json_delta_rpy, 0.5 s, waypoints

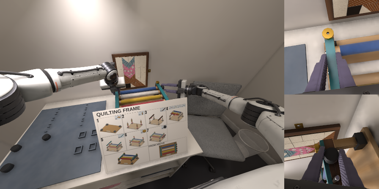R 684 -361 126, 72 65 -24, -34 3 -94, 33. L 689 -7 151, 50 -4 -87, -9 -100 -1, 21. Base. Head -17 40. Camera 151 -25 563, 73 -23 -64, -30 -96 0

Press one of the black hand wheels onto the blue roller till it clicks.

{"right": {"position": {"x": -0.7, "y": -7.3, "z": 0.1}, "rotation": {"roll": 0.0, "pitch": 0.0, "yaw": -0.5}, "grip": 0.00}, "left": {"position": {"x": 1.1, "y": 4.2, "z": 0.0}, "rotation": {"roll": 0.0, "pitch": 0.0, "yaw": 0.5}, "grip": 0.01}, "base": {"forward": -0.1, "left": -0.1, "turn_left": 0.0}}
